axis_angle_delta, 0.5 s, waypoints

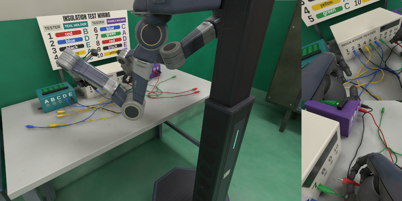R 525 84 53, 41 27 -87, 1 -96 -29, 1, tips 18 34 107, 21 56 109, 6 45 62, -11 44 55, -23 43 51. L 401 336 153, -4 -41 -91, -100 9 0, 12, tips 17 -28 107, 17 -66 108, 6 -43 74, -10 -40 66, -21 -39 60. Base. Camera -416 595 532, 70 -51 -50, -61 -79 -3

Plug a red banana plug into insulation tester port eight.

right position: 0.0 0.0 0.0; gripper: 0.0; thumb: 0.1 1.3 -0.7; index: 0.0 -1.2 -0.8; middle: 0.0 0.0 0.0; ring: 0.0 0.0 0.0; little: 0.0 0.0 0.0
left position: 0.0 0.0 0.0; gripper: 1.2; thumb: 0.0 0.0 0.0; index: 0.0 0.0 0.0; middle: 0.0 0.0 0.0; ring: 0.0 0.0 -0.1; little: 0.0 0.0 0.0
base: 0.0 0.0 0.0
